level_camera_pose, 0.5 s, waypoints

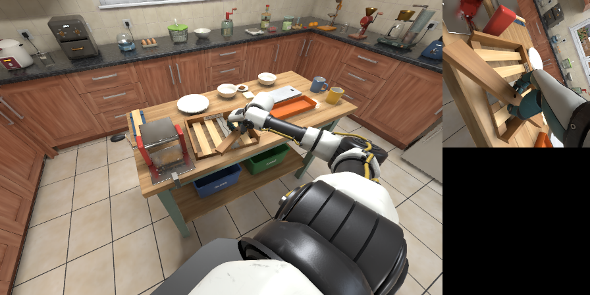R 75 534 595, 15 97 20, -83 1 56, 32, tips 15 22 124, 23 69 125, 6 69 125, -10 42 57, -22 41 52. Base. Head -41 48. Camera 656, 0 74 67, 100 0 0
R519633399515597520417501556032t500500500i500500500m500500500r500500500l500500500 B500500500 E500500

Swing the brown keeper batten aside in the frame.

R527633404502597524400501506017t501519495i499490497m500490497r500501499l500500499 E501500
